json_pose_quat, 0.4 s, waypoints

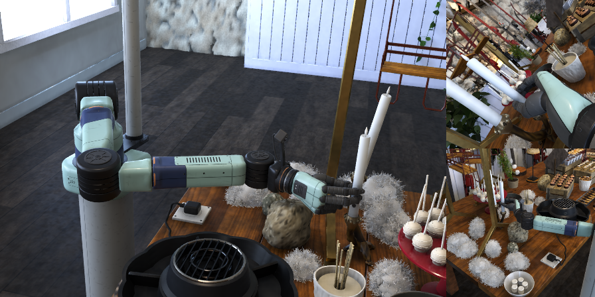R 132 785 181, -43 90 -6, 90 43 5, 14, tips 19 35 124, 24 64 126, 7 64 125, -10 43 56, -22 42 51. Camera 1235 935 747, -84 -36 -41, -41 91 4
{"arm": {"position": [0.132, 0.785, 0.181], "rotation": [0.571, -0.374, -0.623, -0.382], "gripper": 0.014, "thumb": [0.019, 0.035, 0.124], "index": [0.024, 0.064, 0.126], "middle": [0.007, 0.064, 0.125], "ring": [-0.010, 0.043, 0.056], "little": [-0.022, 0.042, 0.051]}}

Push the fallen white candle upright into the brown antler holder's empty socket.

{"arm": {"position": [0.136, 0.781, 0.181], "rotation": [0.573, -0.375, -0.622, -0.380], "gripper": 0.025, "thumb": [0.020, 0.028, 0.123], "index": [0.024, 0.070, 0.126], "middle": [0.008, 0.070, 0.125], "ring": [-0.010, 0.044, 0.056], "little": [-0.021, 0.041, 0.051]}}
